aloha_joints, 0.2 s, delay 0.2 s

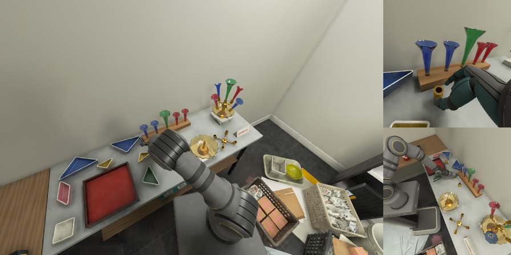R joints -49 50 -16 104 41 -21 41, 546 297 56, 29 49 -82, 87 -50 0, 24, tips 13 14 104, 13 65 105, 5 36 62. Torso joints 580. Camera 37 183 769, 63 -16 -76, -21 -98 3
[-0.851, 0.868, -0.285, 1.819, 0.711, -0.364, 0.718, 0.29, 0.013, 0.014, 0.104, 0.013, 0.065, 0.105, 0.005, 0.036, 0.062, 0.580]

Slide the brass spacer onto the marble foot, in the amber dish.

[-0.860, 0.929, -0.288, 1.763, 0.747, -0.363, 0.717, 0.15, 0.013, 0.021, 0.104, 0.013, 0.055, 0.106, 0.005, 0.036, 0.062, 0.580]
